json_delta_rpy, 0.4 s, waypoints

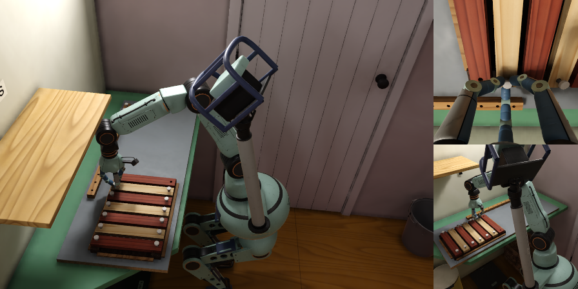R 460 119 70, -5 0 -100, 58 81 -2, 11, tips 0 -10 146, 12 9 146, -12 7 146. Base. Camera 182 1256 1262, -7 -76 -65, -100 3 6

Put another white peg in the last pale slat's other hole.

{"arm": {"position": {"x": 0.1, "y": -0.2, "z": 1.0}, "rotation": {"roll": 0.0, "pitch": 0.1, "yaw": 0.0}, "grip": 0.11, "thumb": {"thumb_x": 0.0, "thumb_y": -3.3, "thumb_z": 0.0}, "index": {"index_x": 2.9, "index_y": 1.7, "index_z": 0.2}, "middle": {"middle_x": -2.8, "middle_y": 1.9, "middle_z": 0.2}}, "base": {"forward": -0.2, "left": 0.0, "turn_left": 0.0}}
